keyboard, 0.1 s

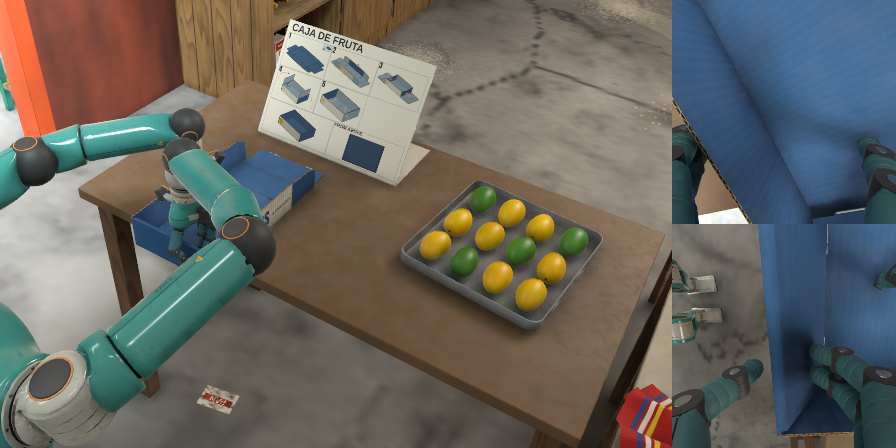R -246 984 1062, 0 100 0, 53 0 85, 40, tips 0 -27 144, 12 31 148, -12 30 148. L -286 1006 1253, -10 98 18, 47 21 -86, 126, tips 0 76 145, 12 -74 147, -12 -74 147. Base. Camera 1839, 3 64 76, 100 -5 0

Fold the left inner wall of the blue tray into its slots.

R> f3 w1 k3 j2 x5 L> x8
